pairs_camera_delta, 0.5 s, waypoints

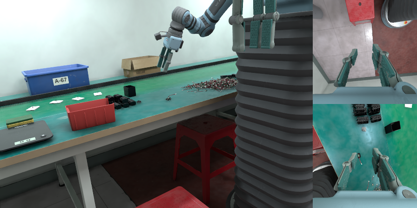R 35 -175 1096, -29 84 46, -26 -53 81, 40. L 163 -112 411, 9 95 29, 90 -20 38, 40. Camera 1068, -8 -95 -29

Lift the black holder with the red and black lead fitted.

R: position x=+37 y=+71 z=+27 rotation rx=+8.0 ry=-7.6 rz=-5.7 | L: position x=+0 y=+0 z=+0 rotation rx=-3.1 ry=-35.4 rz=-10.7
